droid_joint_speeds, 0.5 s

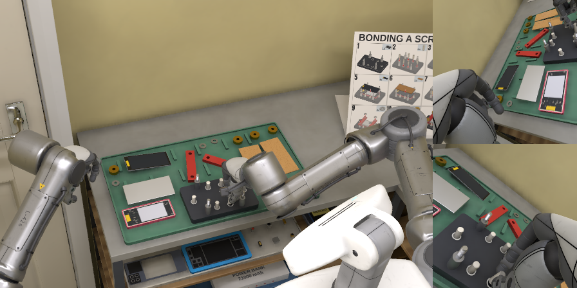R joints 81 41 -83 130 43 -92 107, 569 -12 906, 5 0 -100, 100 1 5, 0, tips 17 39 134, 18 59 136, 7 48 68, -11 46 60. L joints 40 67 -13 116 87 -83 2, 605 337 999, 0 0 -100, -71 71 0, 35, tips 14 -15 126, 16 -86 127, 7 -47 80, -11 -44 71. Torso joints 628. Base. Camera -352 408 2049, 67 -27 -69, -33 -94 5

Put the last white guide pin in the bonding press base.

[-0.01, 0.00, -0.04, 0.00, -0.04, 0.02, 0.01, 1.00, 0.000, 0.000, 0.000, 0.000, 0.000, 0.000, 0.000, 0.000, 0.000, 0.000, 0.000, 0.000, 0.00, 0.00, 0.00, 0.00, 0.00, 0.00, 0.00, 0.66, 0.000, 0.000, 0.000, 0.000, 0.000, 0.000, 0.000, 0.000, 0.000, 0.000, 0.000, 0.000, 0.001, 0.000, 0.000, 0.000]
